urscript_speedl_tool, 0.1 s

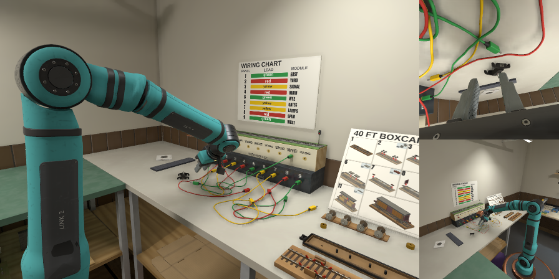R -37 341 986, -43 70 57, -79 1 -62, 31. Camera 417, 0 21 98, 100 0 0

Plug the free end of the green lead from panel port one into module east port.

speedl(in_tool([0.034, 0.016, 0.021, -0.20, -0.01, -0.20]), a=5)
rq_move(183)
